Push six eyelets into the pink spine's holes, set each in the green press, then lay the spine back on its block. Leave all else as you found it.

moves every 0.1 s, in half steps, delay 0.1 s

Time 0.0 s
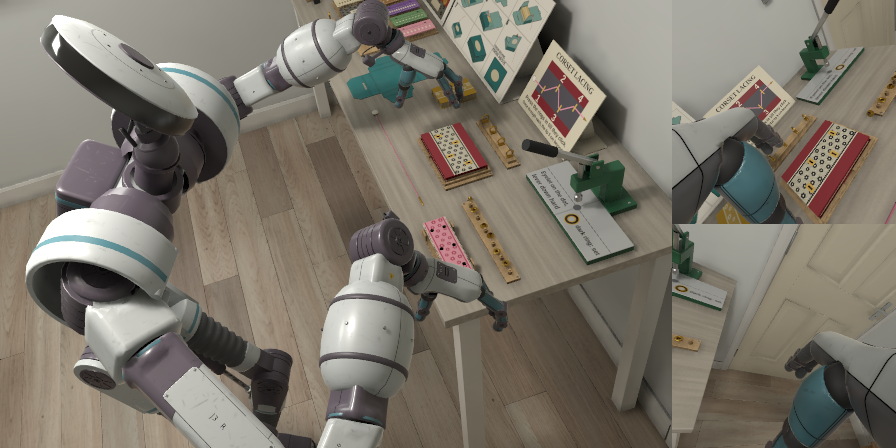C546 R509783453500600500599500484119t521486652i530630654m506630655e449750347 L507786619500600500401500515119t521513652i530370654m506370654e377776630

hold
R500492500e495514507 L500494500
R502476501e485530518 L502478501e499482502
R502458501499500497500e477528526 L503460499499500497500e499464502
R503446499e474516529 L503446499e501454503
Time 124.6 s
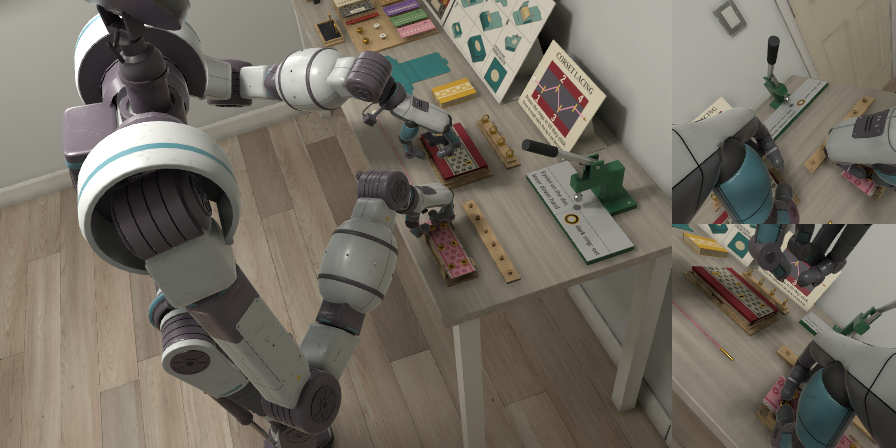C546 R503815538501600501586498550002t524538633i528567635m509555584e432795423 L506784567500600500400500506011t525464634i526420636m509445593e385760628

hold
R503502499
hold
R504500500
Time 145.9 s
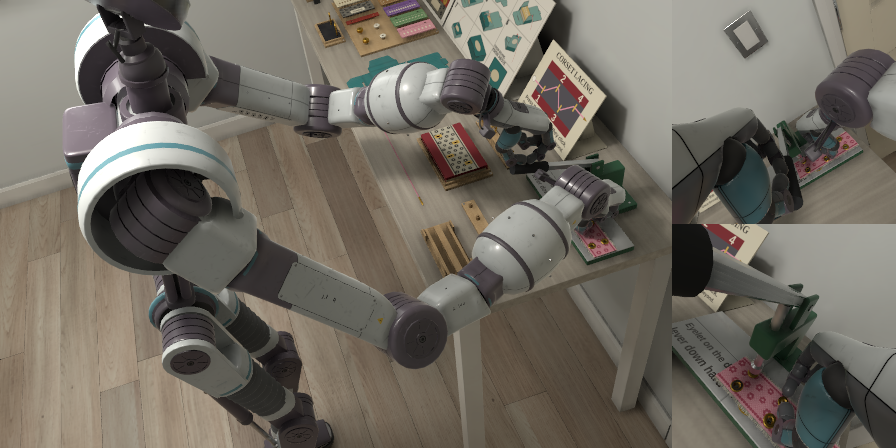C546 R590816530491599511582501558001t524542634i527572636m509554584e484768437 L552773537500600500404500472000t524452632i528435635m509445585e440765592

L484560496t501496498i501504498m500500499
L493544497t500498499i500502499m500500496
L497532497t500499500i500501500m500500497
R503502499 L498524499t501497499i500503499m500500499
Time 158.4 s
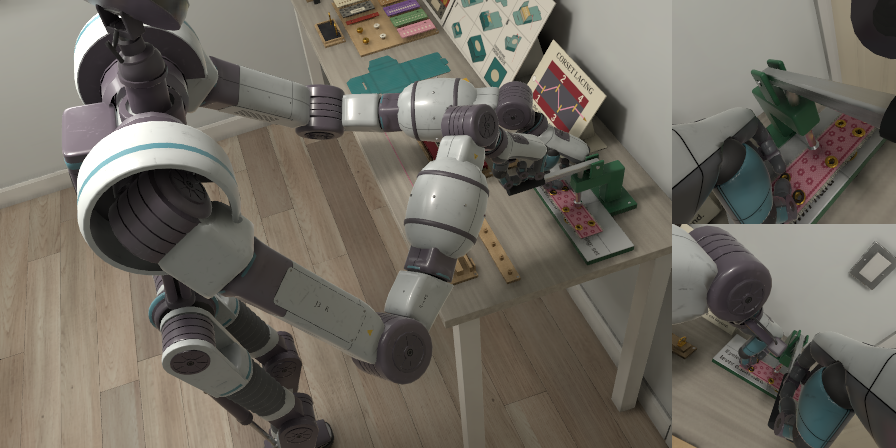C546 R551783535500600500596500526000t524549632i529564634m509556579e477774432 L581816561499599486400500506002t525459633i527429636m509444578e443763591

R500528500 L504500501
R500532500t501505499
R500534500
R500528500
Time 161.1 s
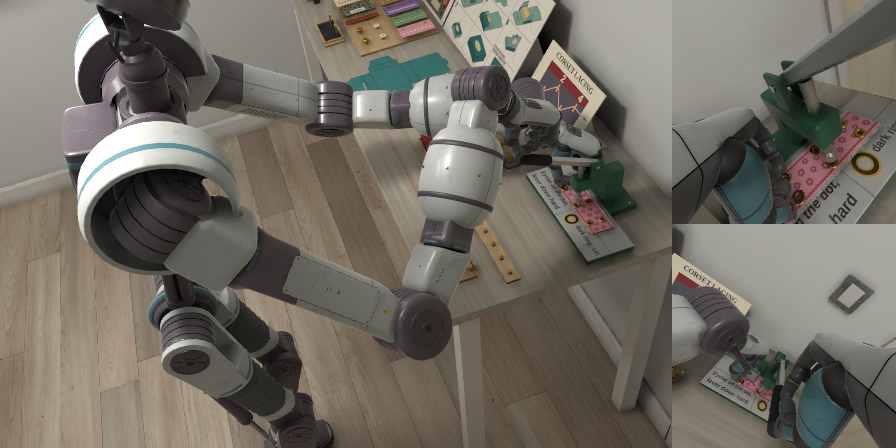C546 R557763536500600500596500527000t524548632i528565635m509555585e487766439 L588816563499599486400500506002t524459633i527429636m509444578e450760588

R482540495i501498500 L501502498t500492497i501507496
R477564493 Li502508496
R477576493 Lt501490496i502509495
R482570495
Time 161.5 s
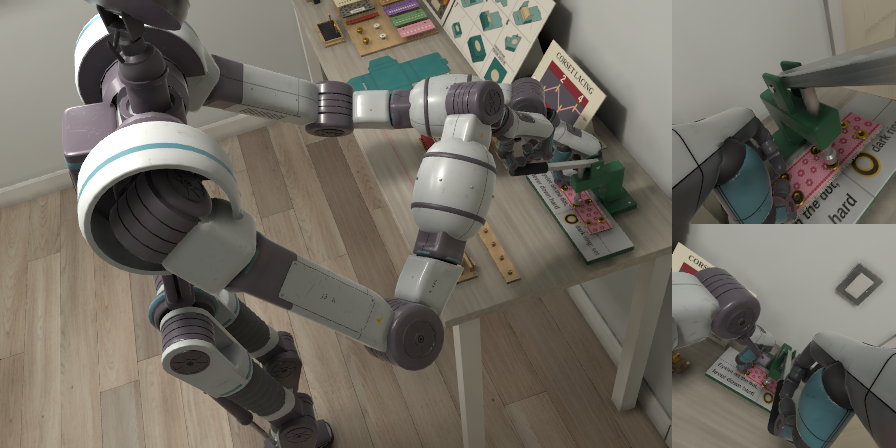C546 R553772535500600500596500527000t524548633i529565635m509555585e483770436 L588816563499599486400500506002t524459633i527429636m509444578e450760588

R490556498t500502500
R496538500 L502502501i501510495
R498528499t501503499i500497498m500500501 Lt501492497i501508496
R500522500t501505498i500495497m500500499 L502502501t501493497i501507496
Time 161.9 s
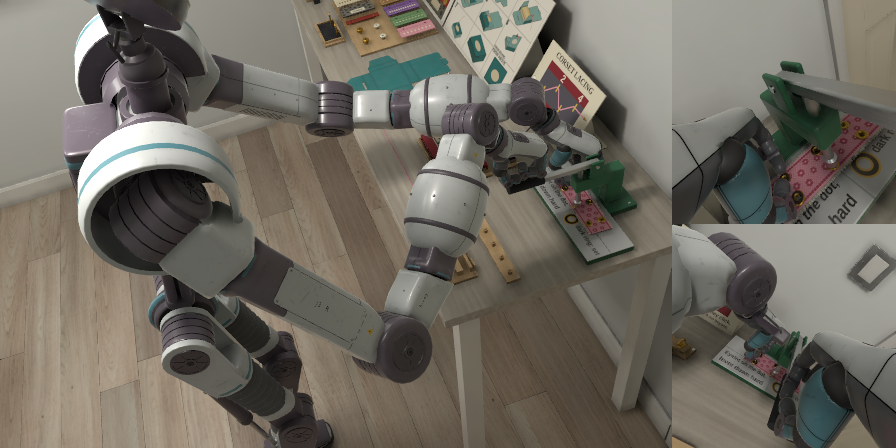C546 R551783535500600500596500526000t524549633i529565635m509555585e477774433 L588816563499599486400500506002t524459633i527429636m509444578e450760588

R500520500m500500497 L504504501t501495498i501505497
R500528500m500500496
R501534498m500500496e495504490 L504502501
R501536498m500501497
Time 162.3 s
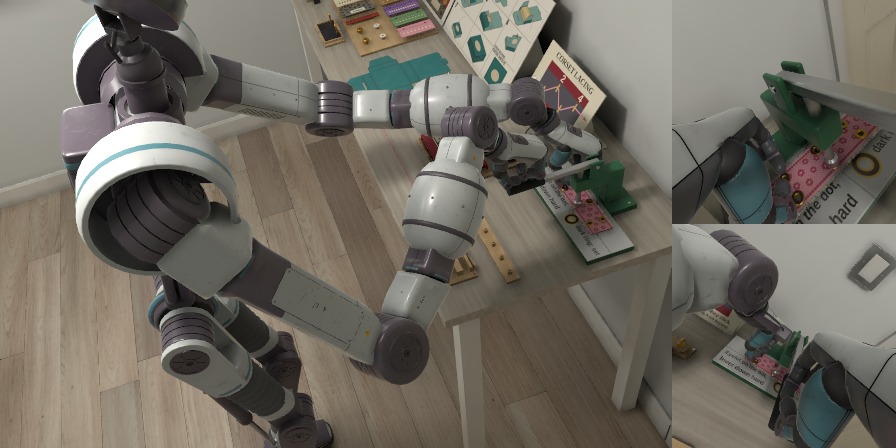C546 R551783535501600501596499526000t523549631i528565634m509555581e476775432 L588816563499599486400500506002t524459633i527429636m509444578e450759588

hold
R501522498m500501498
R501504498 L502502501t501494498i501506497
R504476500 Li501507497
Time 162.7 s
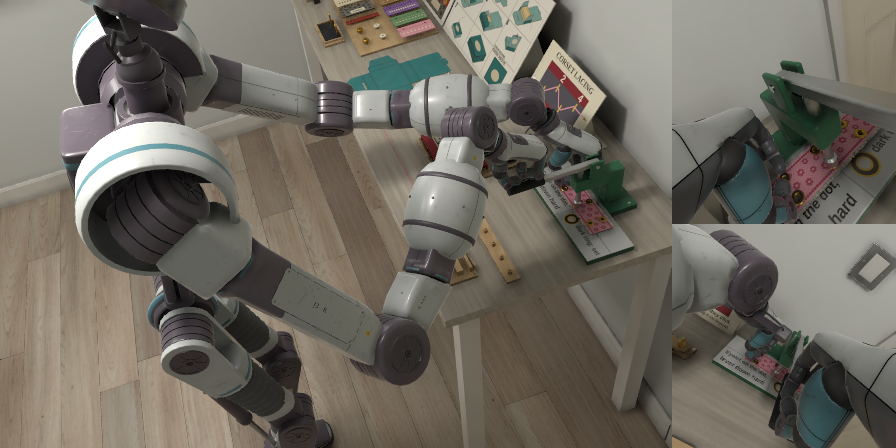C546 R551783535500600501596500527000t523550631i528565634m509556579e477775432 L588816563499599485400500506002t524459633i527429635m509444578e450760588

R510444502 Lt501492497i502508496
R518420505t501504499i501496499 L499502508t501491497i502509496
R523422507i501495498 L495502519t501490496i502510495
R523438507t501505498 L490502532t501491496i501509495
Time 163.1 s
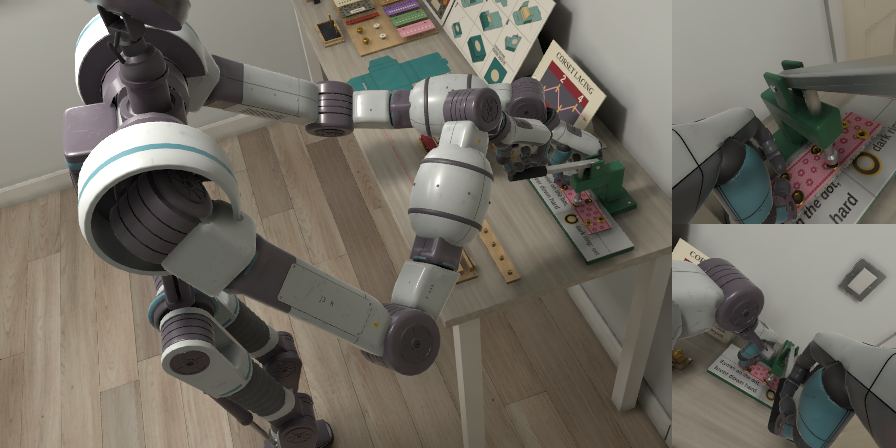C546 R553772535500600501596500527000t524549632i528565635m509556578e481772435 L588816564499599486400500506002t524459633i528429636m509444578e450760588

R519454505 L489502541t501490496i501510495
R511476504 L488504543
L486504542t501493497i502507496
L488504536t500495498i501505497
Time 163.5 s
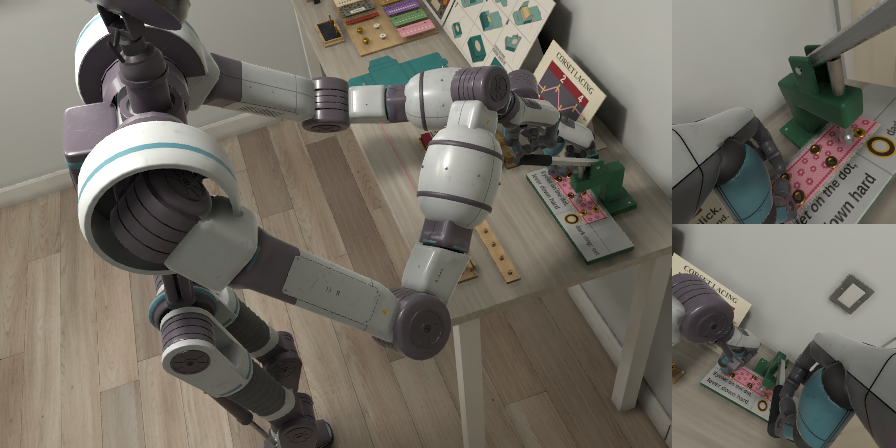C546 R557763536500600500596500527000t524549633i528564635m509556578e486766439 L585816573499599486400500506002t524459633i527429636m509444578e446760593

Rt501501499i500499499 L491504529i501506497
Rt501500499m500499503 L495504518t501493497i501507496
Rm500499504 Li502508496
Rm500499505 Lt501491496i502509495
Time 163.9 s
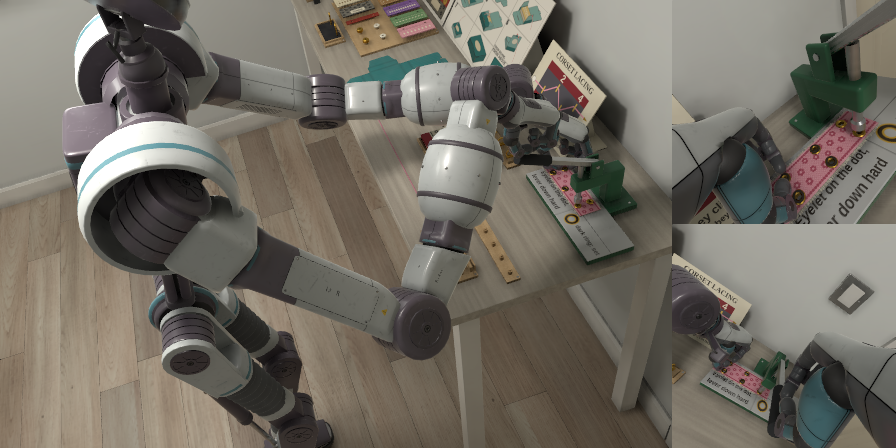C546 R556763536500600500596500527000t524548632i528565635m509555580e486766439 L584816577499599485400500506002t524459633i527429636m509444578e445759595

Ri501499500 Lt501490496i502510495
Rm500500502
R498506499m500500501
R491526496i500499499m500500501e490508486 L497502501500498500500t501490495
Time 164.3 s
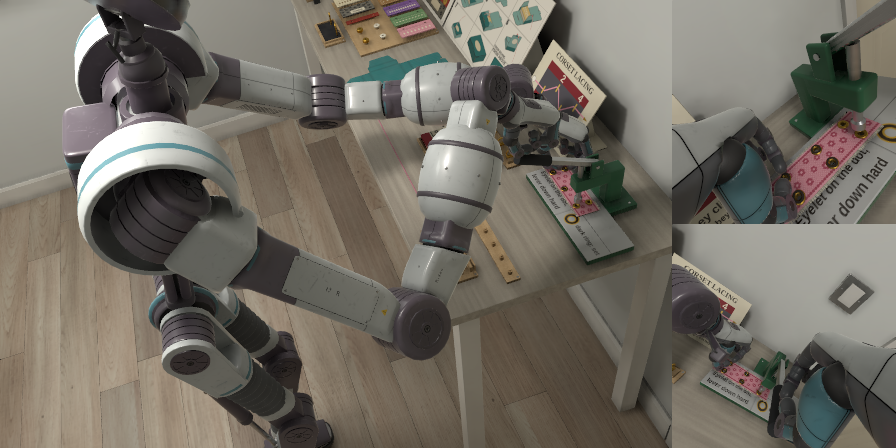C546 R556763536500600500596500527000t524548632i529565635m509555584e486767439 L584816577499599486400500506002t525459633i528429636m509444578e445759595

R481548495
R477568493 L498502499500498500500t501492496i501509495
R479576494t500501500 Lt501491496
R484568496 L500502500t501492496
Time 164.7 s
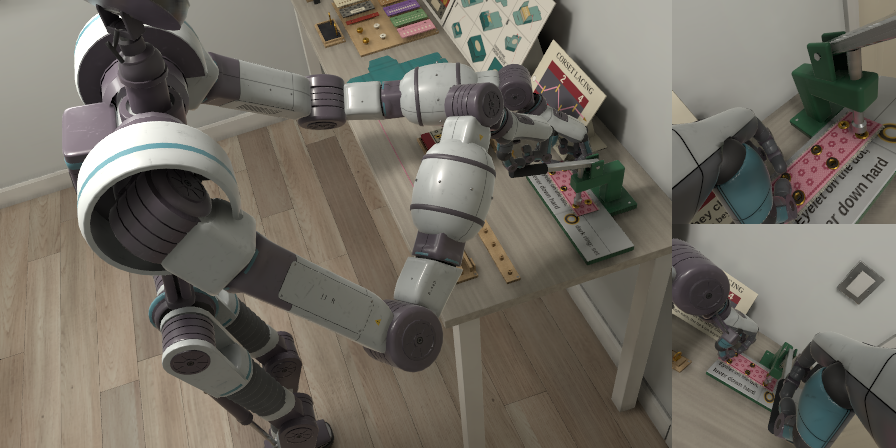C546 R552775535500600500596500527000t524548632i528565635m509555585e480772434 L584816577499599486400500504002t525459633i528429636m509444578e444760595

R492552499t500503499i500497498 Lt501491496
R496534499i500498499m500501497 L502502501t501492496
R498526499t501503499i501497498 Lt500495498i500506497
R500520500i501498499m500500497 L503502499i500505497
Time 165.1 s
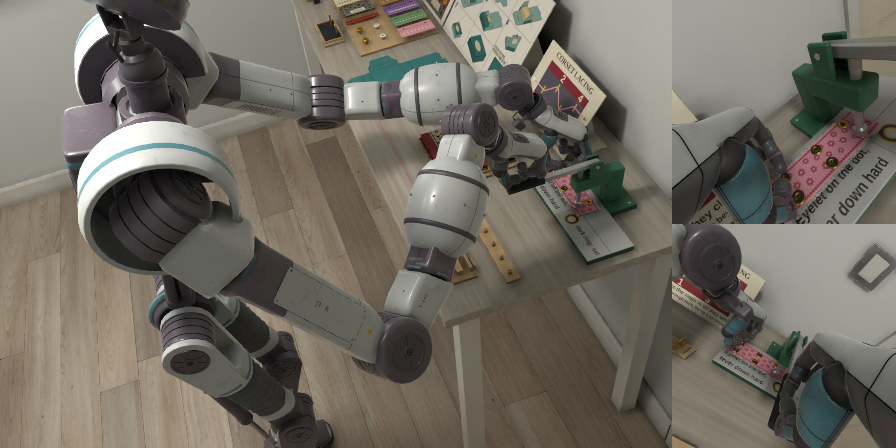C546 R551783535500600500596500526000t524549632i528565634m509555582e476775433 L584816578499599486400500505002t525459633i527429636m509444578e445760595

R500522500t501504499i500496499m500500498 L503502499
R500528500i500496499m500500498 L504502501
R500534500m500501498 L505504504
R501536498t502505499i501495499
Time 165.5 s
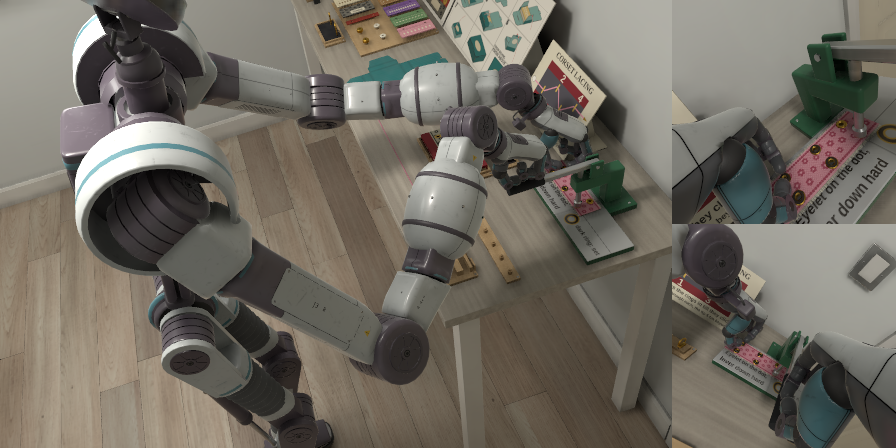C546 R551784535501600501596499526000t523549631i528564633m509556580e476775432 L584816578499599485400500505002t524459633i527429636m509444578e445759595

R501532498m500500499
R501516498 L502502501
R503496499e511496498 L500502500i501506497
R506466500e522484504 Lt501494497
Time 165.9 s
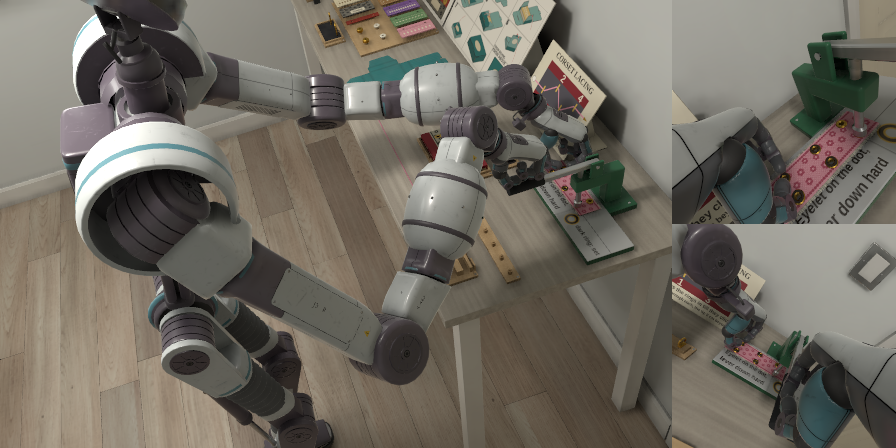C546 R551783535500600501596500526000t524549631i529564634m509556579e477775432 L584816578499599485400500504002t524459633i527429636m509444578e445760595

R512436502 L498502499t501493497i501508496
R519416505t501504499i500497498 L491500496t501492497i502509496
R521428506i500496498 L483502494i502508496
R521444506t501505499 L475502493t501496498i501505498
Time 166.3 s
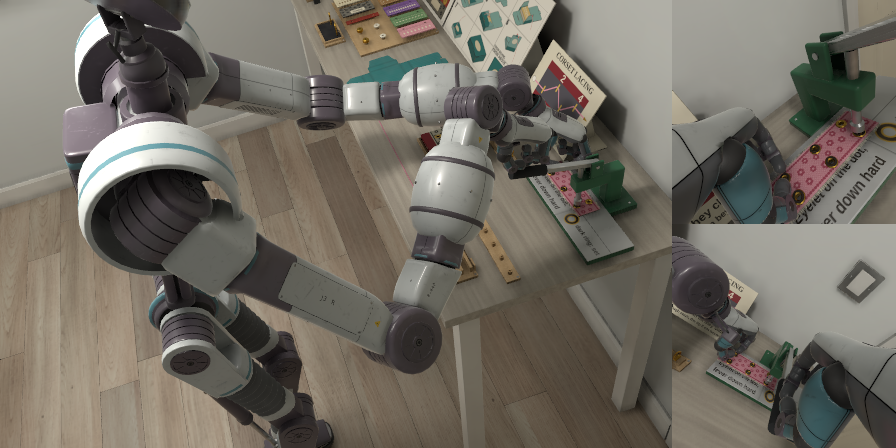C546 R554769536500600501596500527000t523549632i528564635m509556579e483769436 L582816577499599486400500504002t524459633i527429636m509444578e443761596

R518460505 L471502491
R510482502 L475502493
Ri501495497 L481502495t500494498i501506497
R500502500t502503499i501497498m500501498 Lt500495498i501504497
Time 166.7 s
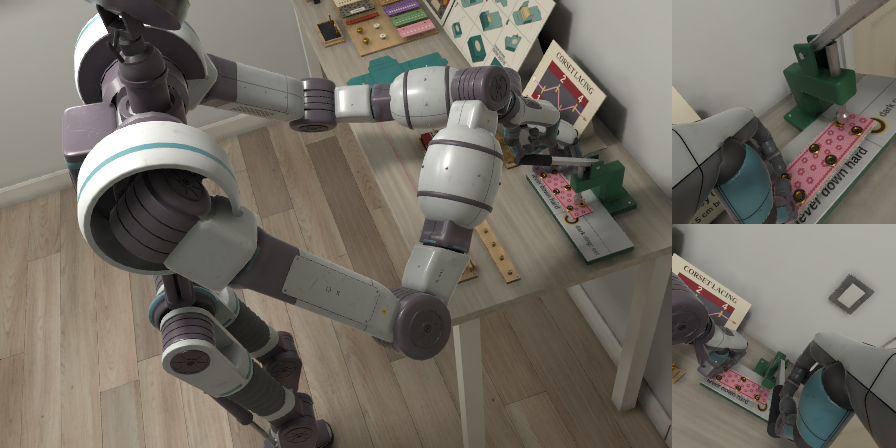C546 R557763536500600500596500527000t523550633i528564635m509556579e486766439 L577816576500599486400500504002t525459633i527429636m509444578e438763598

Rt501500499i500499499m500500501 L496502499
Ri500500499m500499503
Rm500499505
R498508499m500499504
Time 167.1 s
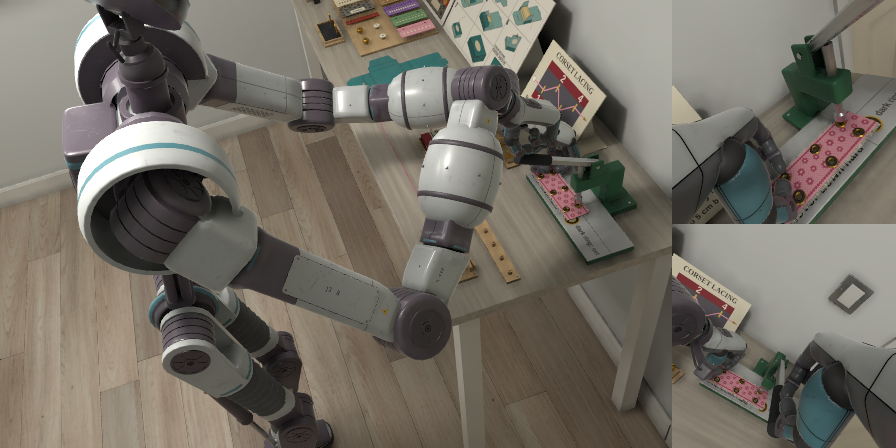C546 R557763536500600500596500527000t523549632i528565635m509555581e486766439 L577816575499599486400500504002t525459633i527429635m509444578e437763598

R488526498m500500503 L500502500500502500500
R479550494m500500502 L500504500500504500500
R475570493 L500504500500504500500
R479576494e466530472
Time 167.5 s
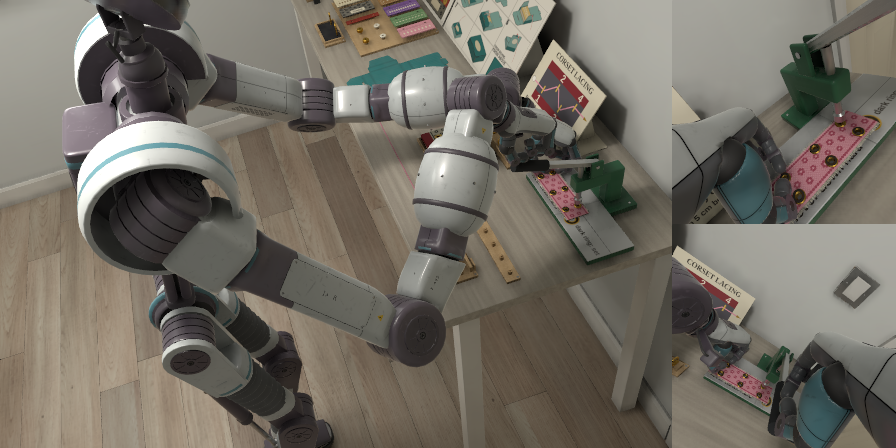C546 R553771535500600500596500527000t523549632i528565635m509555584e482770436 L577816575499599486400500507002t525459633i527429635m509444578e438763598

R486568497e472522477
R492552499i501498499m500500501
R496534500t501503499i501496498m500500499
R498526499t501504499i501495498m500500497 L500504500
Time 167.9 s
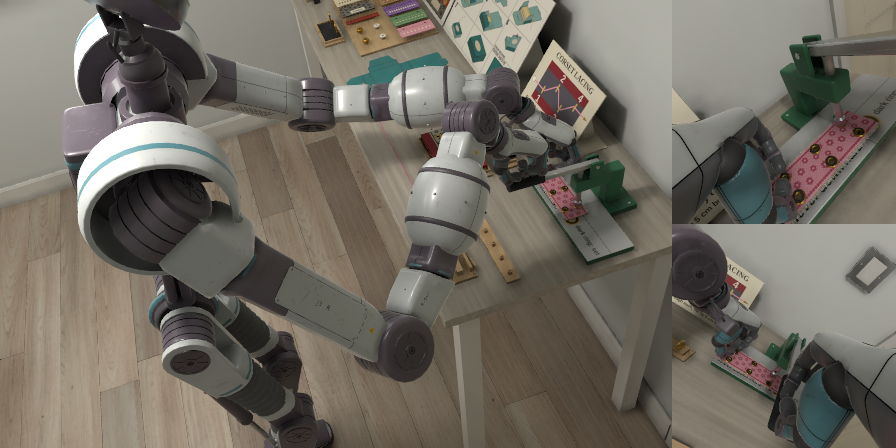C546 R551782535500600500596500526000t524549632i528565635m509555585e477774433 L577816575499599486400500507002t525459633i527429635m509444578e438763598

R500520500m500500496 L503502499
R500522500m500500496
R501530498t501505498m500501497 L504502501
R501534498t501505499
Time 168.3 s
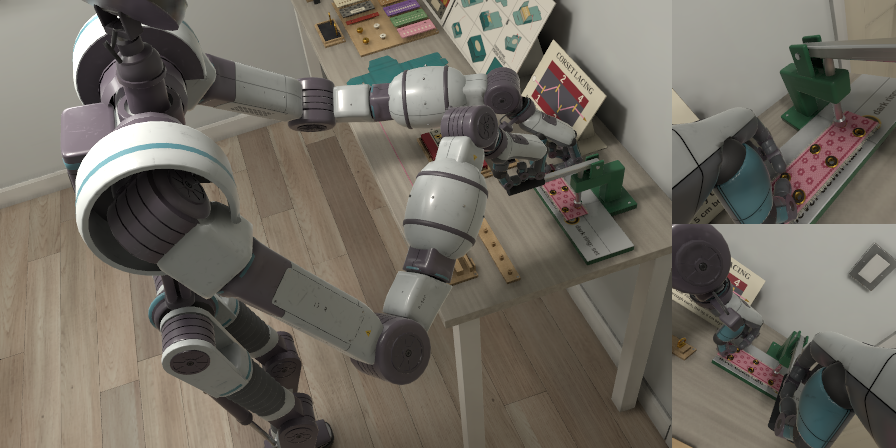C546 R551783535501600501596499526000t523549632i528564634m509555580e476774432 L577816575499599486400500507002t525459633i527429635m509444578e438763598

R501536498i500495499 L506502502
R500532500 Lt500497499i500504499
R501514498 L504502501t500499500i500501500
R503488499 L500502500t500501500i500499500
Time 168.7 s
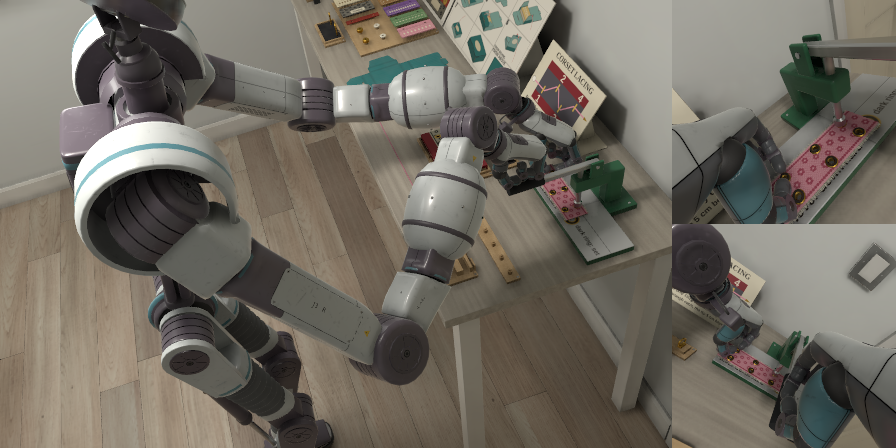C546 R551783535500600501596499526000t523550631i528564634m509556579e476775432 L577816575499599486400500507002t525459633i527429636m509444578e438763598

R511452500m500500499
R520412503e543466521 Lt500502500i500499500
R531394508e555450530 Li500498501
R540402507e556448534 Lt500504500i500496500
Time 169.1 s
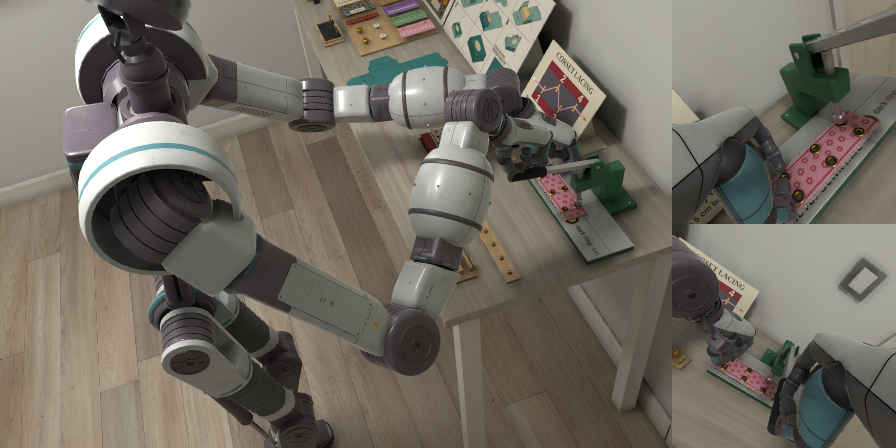C546 R554769536500600501596500527000t523549632i528564635m509556578e484769436 L577816575499599486400500507004t525460633i527428635m509444578e438763598

R543414495t501501499i500500498m500499503e545454522 L500498500t500505500i499495500
R536436473t501494501i499508500m500498509e533466498 L501496498t500502501i499495500m500501505
R527466435t501489502i498513500m499501510 L502488488t500499501i499497500m500501507
R517496404t501499501i500503501m499500511 L506484472502498501500m500500507
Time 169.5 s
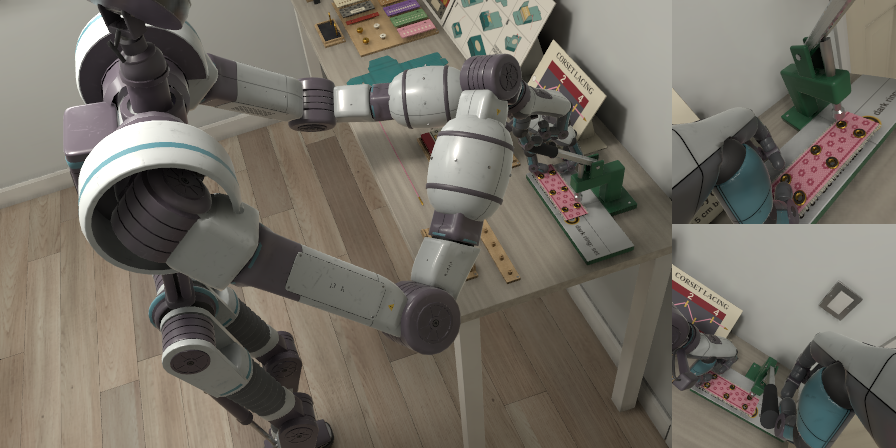C546 R562754530500600500596500527000t524544633i527571635m509554586e491762436 L577815575499599486400500507009t524463633i526422635m509445583e438763598

R499518397500496500500t500499500i500501500m500500503 L513490449m500500508
R481528405500492500500t500498500i500502500m500500502 L520494437m500500507e523500472
R455542421500486500500t500492500i499508500m500500502 L517504444e520500476
R436552433499482502500m500500502 L511508459m499500503e514502480
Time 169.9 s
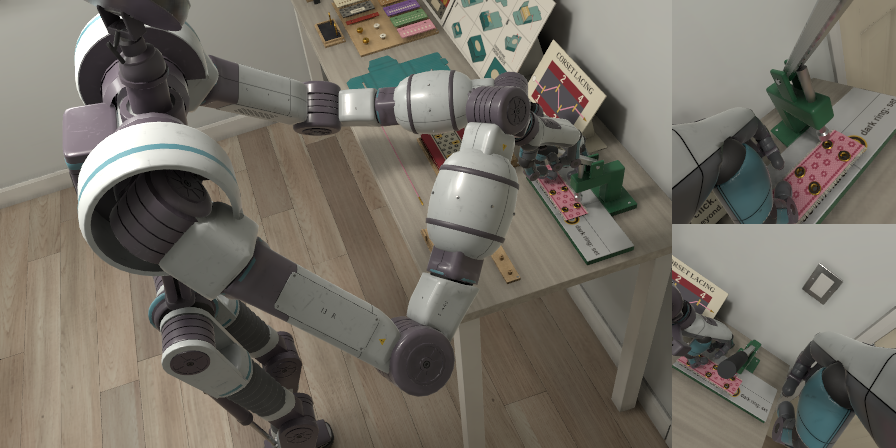C546 R558760510501600501595499532004t524541633i527576635m508555591e483767417 L581813563499599486400500506008t524462633i526421635m509445591e442763593

R427556440499480502500 L505504481e505502487
R425554437499480502500m500500501 L500500494e500500494
R424558437501478503500 L499502497e498500499
R424560437501478503500
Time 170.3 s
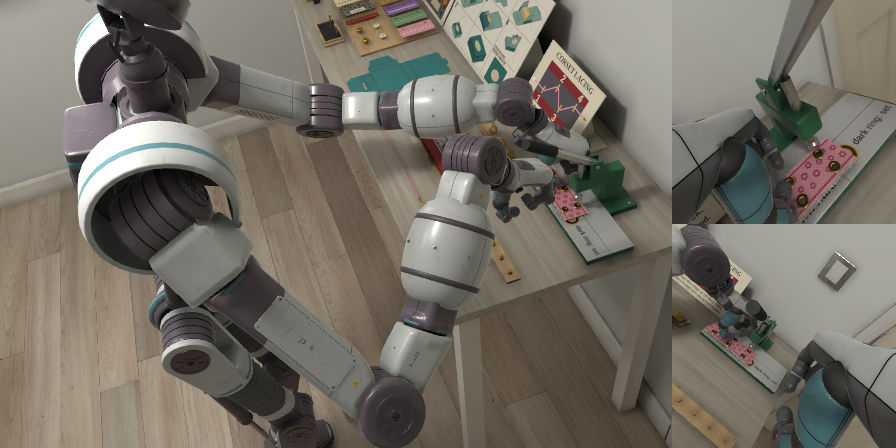C546 R545769498501600500590499544010t524537633i526580636m508555593e472771402 L581813561499599487400500506008t524462633i526421635m508445593e443763592

R429556439499480502500
R437548446499484502500
R451538460501488503500
R465528474501490503500
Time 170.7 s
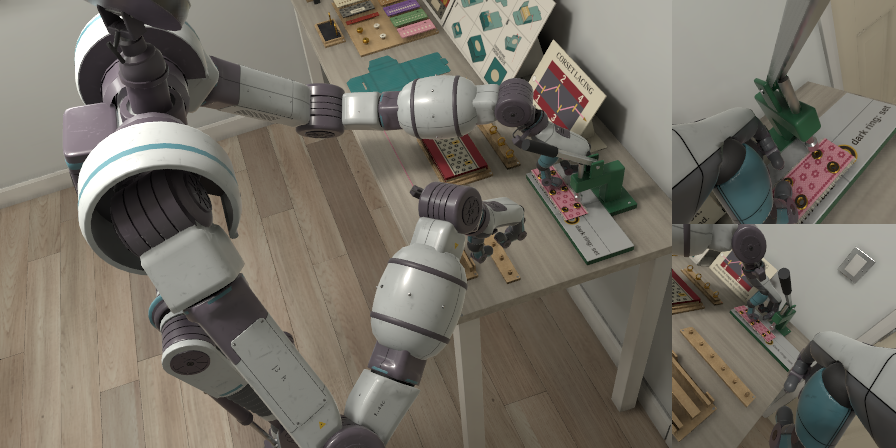C546 R529781485501600501583499556010t524536633i526580636m508555593e453771378 L581814561499599486400500506008t524462633i526421635m508445593e443763592

R483514487
hold
hold
hold
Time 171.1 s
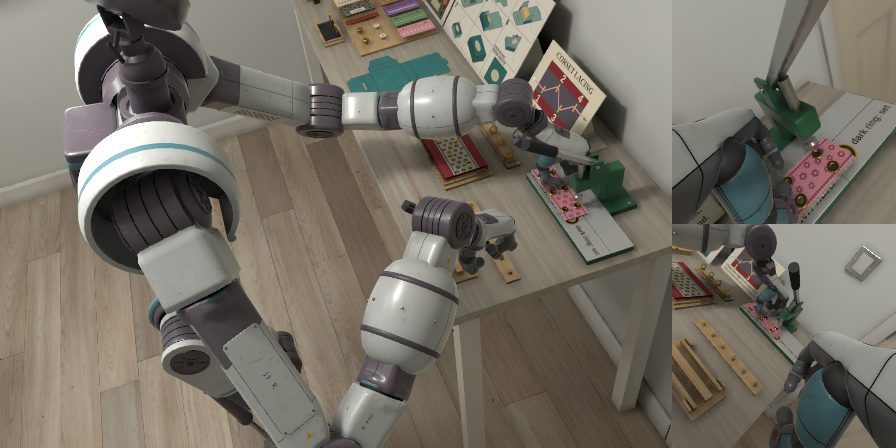C546 R527783484500600501581499558010t524536633i526580636m508555593e451771375 L581814561499599486400500506008t524462633i526421635m508445593e443763592

hold
hold
R501500498 L500500500
L500500500
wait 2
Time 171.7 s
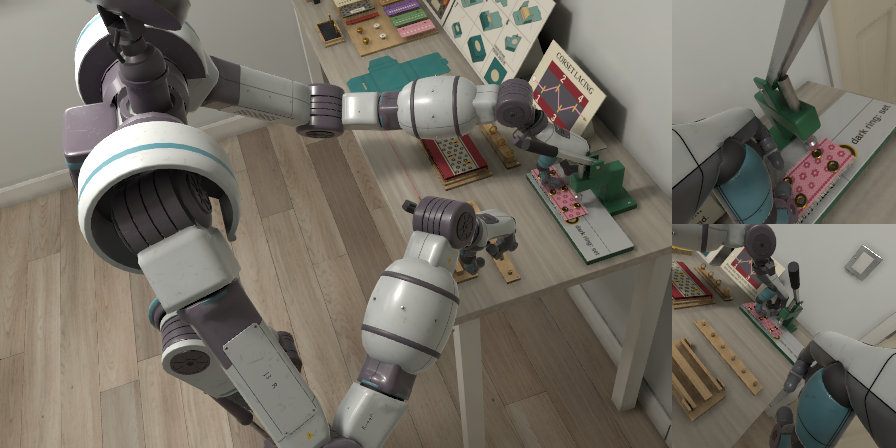C546 R528783483500600501581500558010t524536633i526580636m508555593e451771375 L581814561499599486400500506008t524462633i526421635m508445593e443763592

L498504499
L496508500
L497510501498500499500
L500508500
L500506500
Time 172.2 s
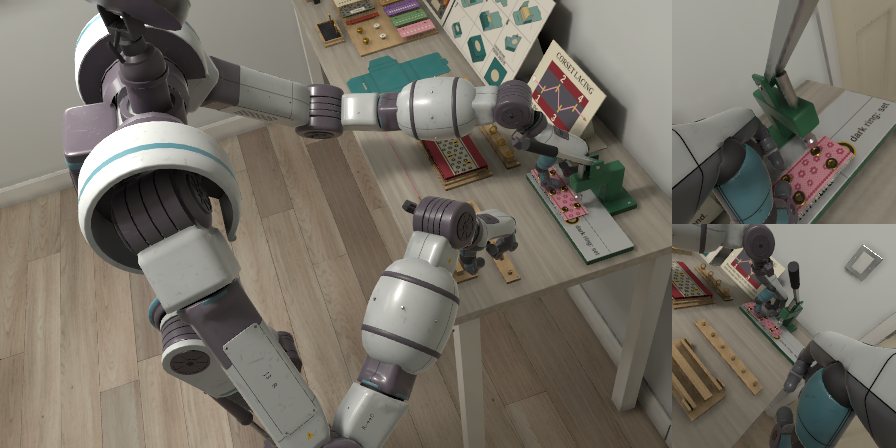C546 R527783483500600501581500558010t524536633i526580636m508555593e451771375 L581815561499599486400500506008t524462633i526421635m508445593e443764592

L500506500
Lt500499500i500502500
Lt500495500i501505500
hold
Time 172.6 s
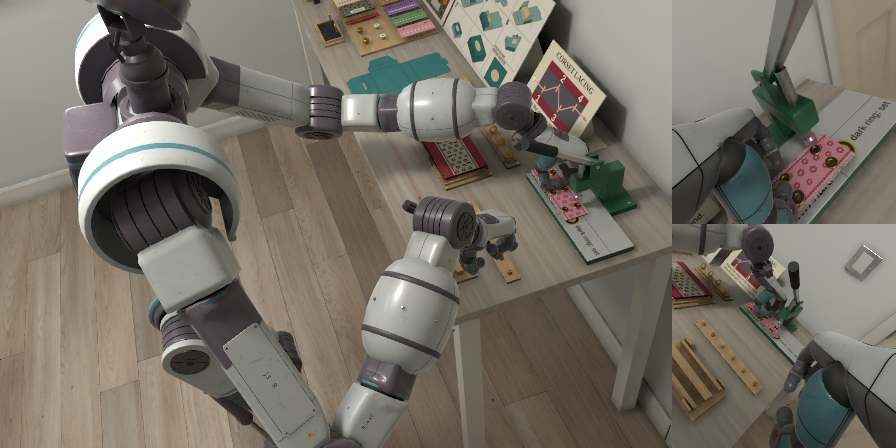C546 R527783483500600501581500558010t524536633i526580636m508555593e451771375 L581816561499599486400500506007t524461633i526422635m508445593e443764591

Li501505500
Lt499497500i500505500
Lt500497500i500505500
R500500500 Lt500500499i500502499
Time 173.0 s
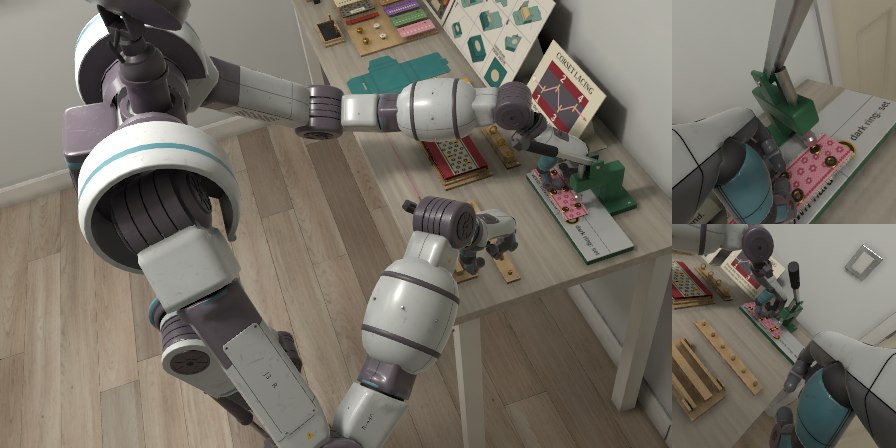C546 R527783483500600501581500558010t524536633i526580636m508555593e451771375 L581816561499599486400500506001t524457634i527427636m508445593e443764591

Lt501496496i501505496m501500497
Lt501492495i502508495m501501496
Lt501491495
Lt501490496i502509496m500500496
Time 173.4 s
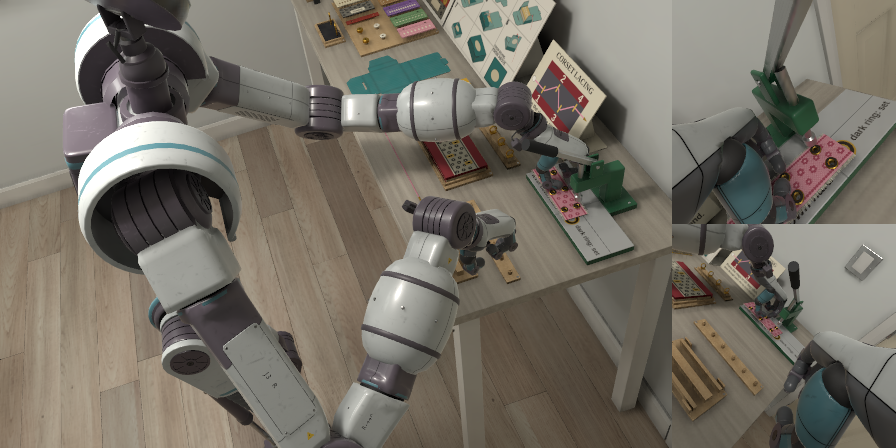C546 R527783483500600501581500558010t524536633i526580636m508555593e451771375 L581816561499599486400500506001t524458633i527428635m509446590e443764591

Lm500500496
Lm500500496
Li501510495m500500496
hold
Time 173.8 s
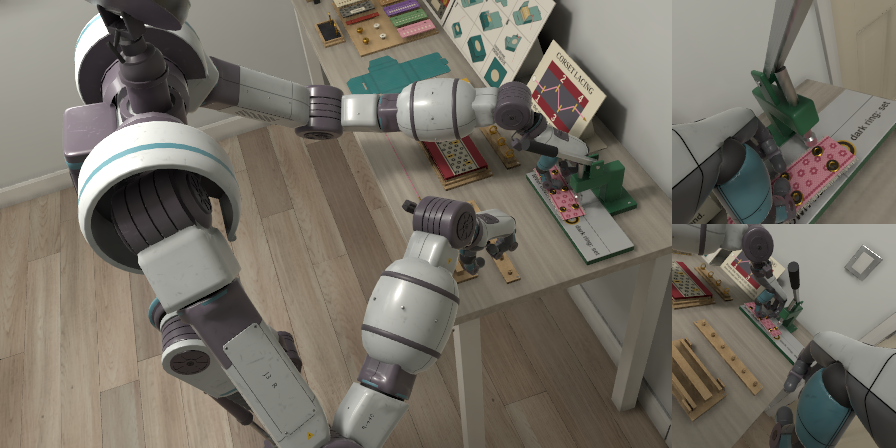C546 R527783483500600501581500558010t524536633i526580636m508555593e451771375 L581816561499599486400500506001t524458633i528428636m509446585e443764591

L498498499m500500496
L494492498
L485486494m500499497
L466486489500496500500
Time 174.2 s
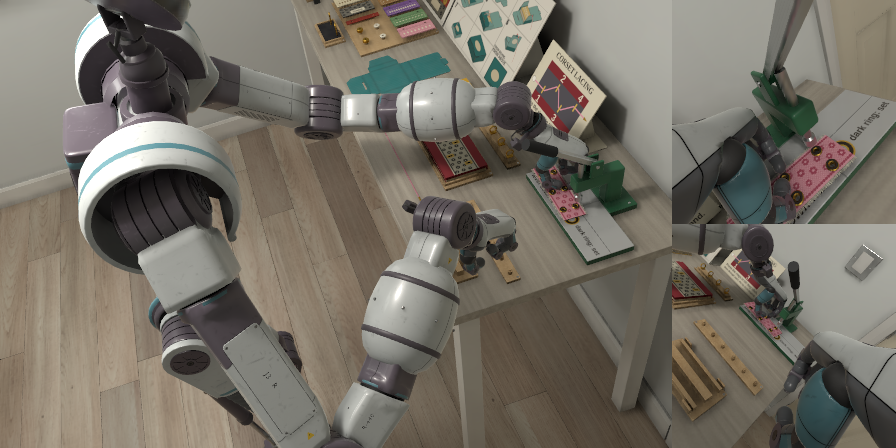C546 R528783483500600501581500558010t524536633i526580636m508555593e451771375 L580815561500599486400500506001t524458634i527428636m509446581e441764592

L444492485500494500500
L426496480500492500500
L417494477499492502500
L413494469499492502500
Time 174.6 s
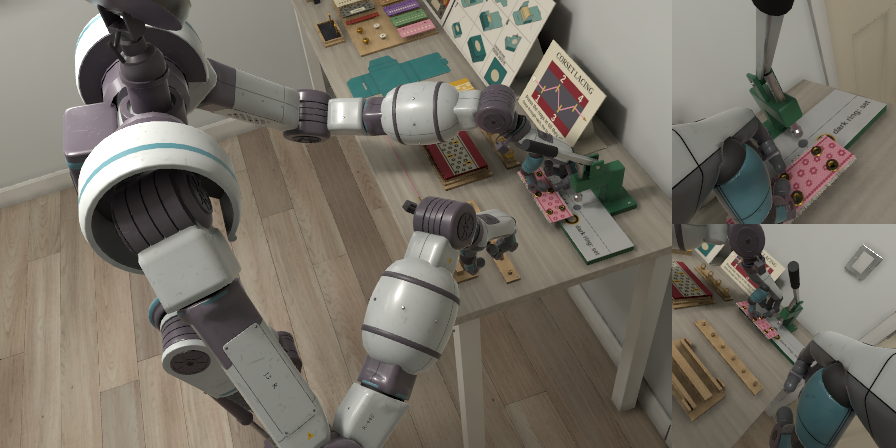C546 R528783483500600501581500558010t524536633i526580636m508555593e451771375 L570813558501599486400501502001t524458634i527428636m509445579e433769595

L414494463499494502500
L417494453
L423492445e452520503
L427492440e456518498
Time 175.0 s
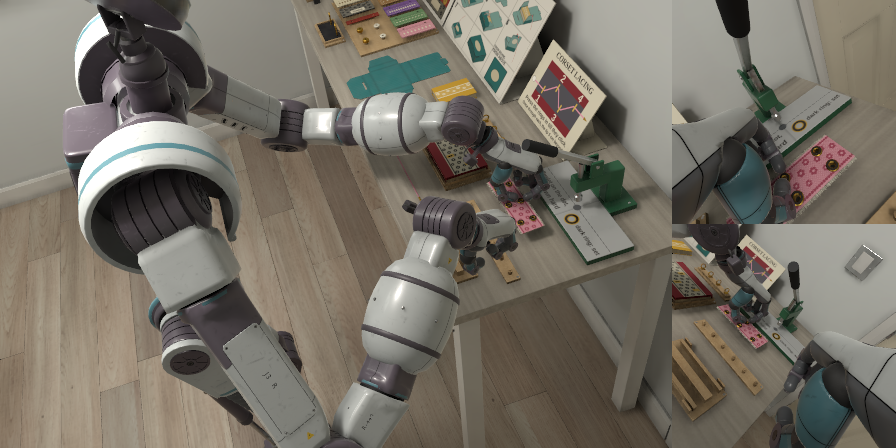C546 R527783483500600501581500558010t524536633i526580636m508555593e451771375 L550812549501599486400501497001t524458634i527428636m509445579e416777597

L427494440e457520494
L425494439e456520492
L424496441
L423496449
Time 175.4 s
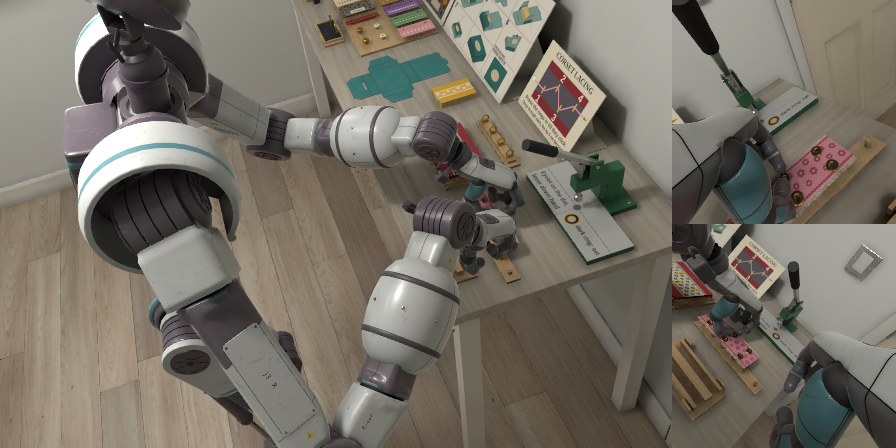C546 R527783483500600501581500558010t524536633i526580636m508555593e451771375 L534810536501599486400501497001t524458634i527428636m509445579e406781596

L421502459
L429504469
L441502475
L457502484
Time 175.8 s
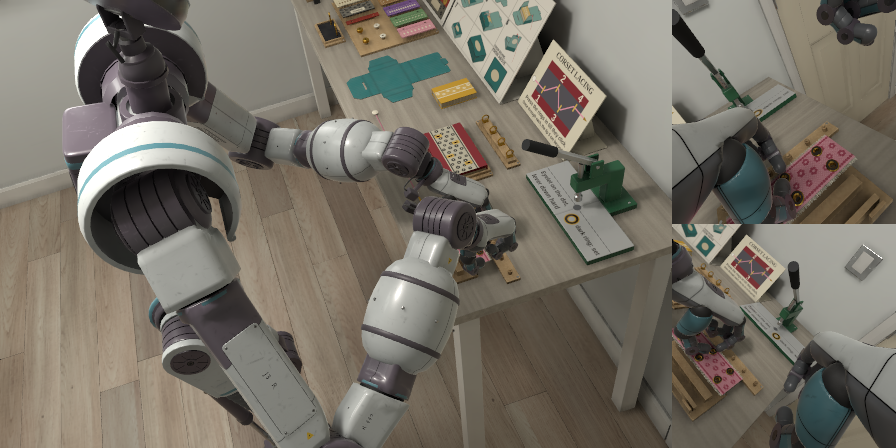C546 R527783483500600501581500558010t524536633i526580636m508555593e451771375 L519810528501599486400501497001t524458634i527428636m509445579e395784595

L470502489
L483502494
hold
hold
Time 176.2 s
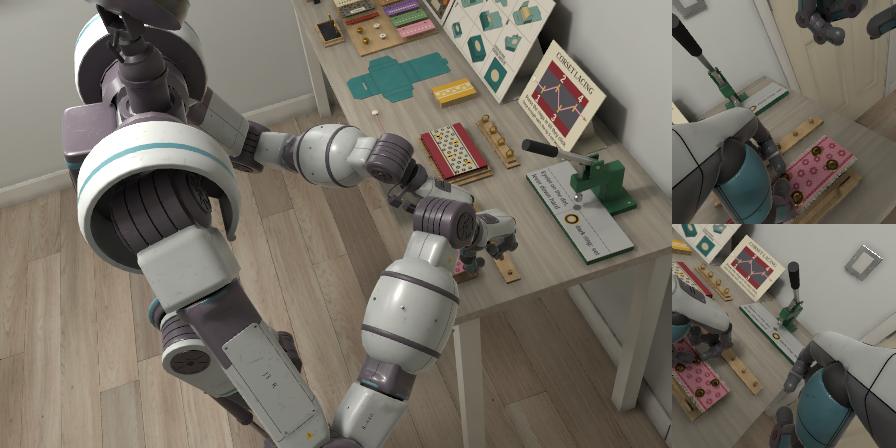C546 R527783483500600501581500558010t524536633i526580636m508555593e451771375 L513811526501599486400500497001t524458634i527428636m509445579e392785595

hold
hold
L502506501497502501500
L504512501495504502500
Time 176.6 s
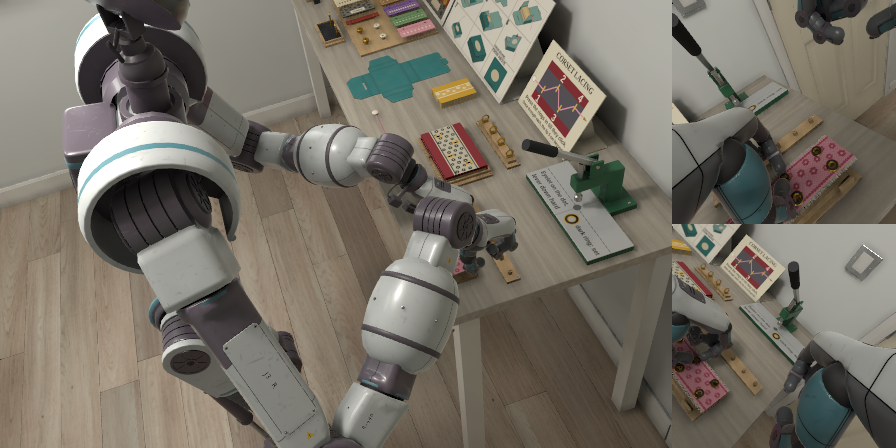C546 R527783483500600501581500558010t524536633i526580636m508555593e451771375 L513811526500599486400500498001t524458634i527428636m509445579e392785595

L503516503495504502500
L501514503
L502512501
L500510500t502492496i501507496
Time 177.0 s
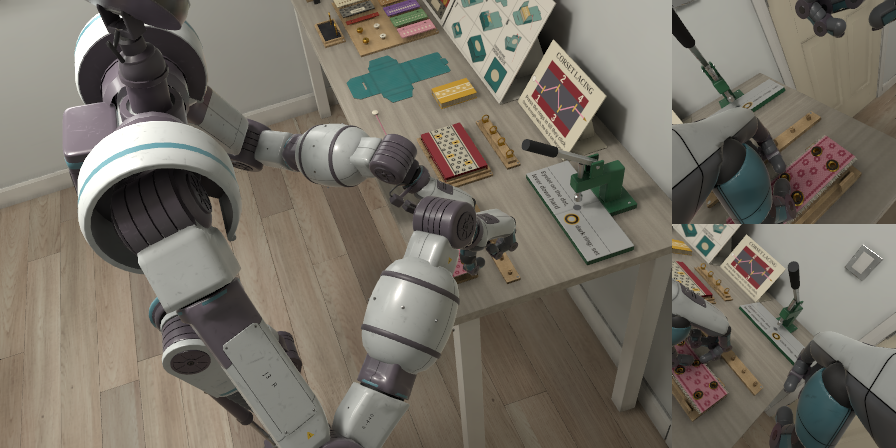C546 R527783483500600501581500558010t524536633i526580636m508555593e451771375 L514814526499599483400499500001t524458634i527428636m509445579e392784595

Lt501497499i501502499
Lt500501500i500499500
hold
Lt500502500
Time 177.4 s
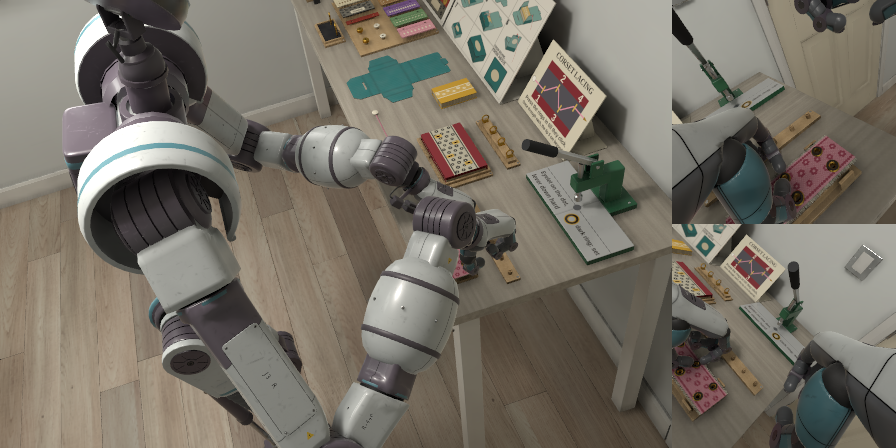C546 R527783483500600501581500558010t524536633i526580636m508555593e451771375 L513815526499599483400499500002t524459634i527428636m509445579e392785595

Lt500503500i499496500m500501503
Lt500505500i499493500m500500507
Lm500502509
Lt500502500m500500508
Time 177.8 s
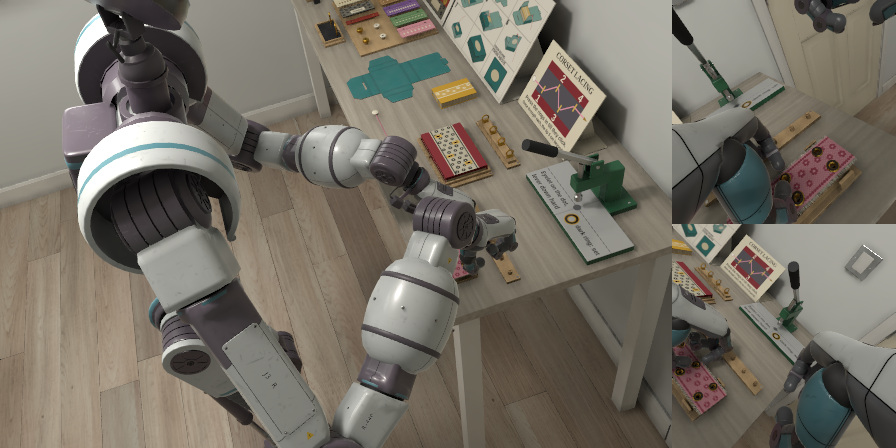C546 R527783483500600501581500558010t524536633i526580636m508555593e451771375 L513815526499599483400499500009t524463634i526421636m509446586e392785595

Lm500500506
hold
Lm499500502
hold
Lm500500501
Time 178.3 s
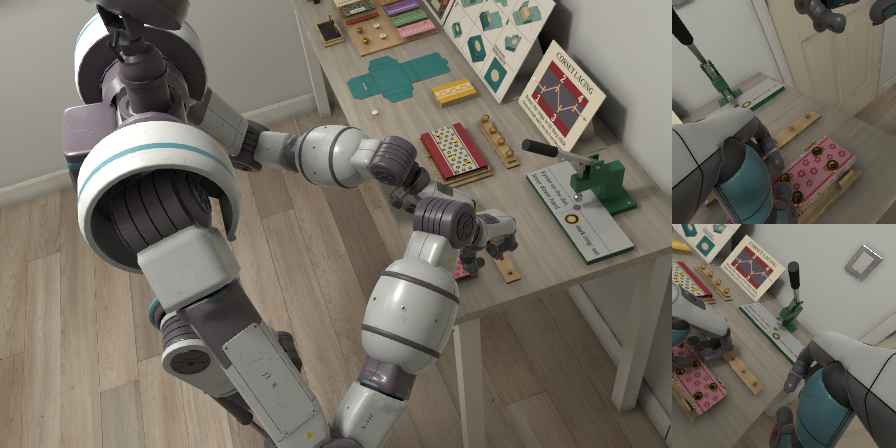C546 R527783483500600501581500558010t524536633i526580636m508555593e451771375 L513815526499599483400499500010t524463634i526420636m508446592e392785595

hold
L500498500
L500488500
L499474502e511494511
L499462508
L497454520502502501500
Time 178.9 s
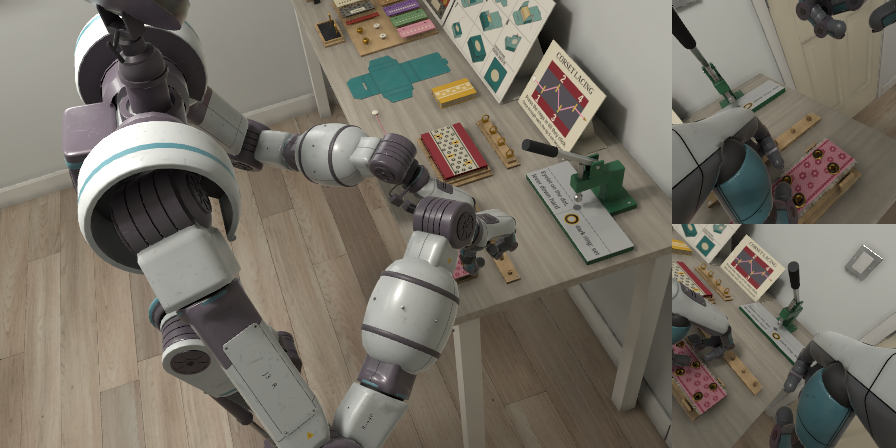C546 R527783483500600501581500558010t524536633i526580636m508555593e451771375 L513811526499599483400499500010t524463634i526420636m509446593e393784597

L491450546506502500500
L484450571509502499500
L481450585509504499500
L480448591511504500500
